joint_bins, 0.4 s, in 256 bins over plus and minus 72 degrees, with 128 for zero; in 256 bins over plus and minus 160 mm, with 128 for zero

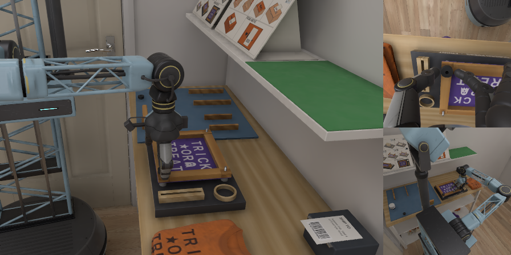R joints 7 79 90 102 -79 87 -77, 553 446 91, 0 0 -100, -99 14 0, 34, tips 0 -30 176, 30 124 157, 0 27 178, -30 124 157. Torso joints 467. Base. Camera 1329 225 621, -83 32 -45, 34 94 4

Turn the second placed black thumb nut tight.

128 131 131 128 125 132 65 57 128 128 128 128 128 128 128 128 128 128 128 128 127 128 128 128
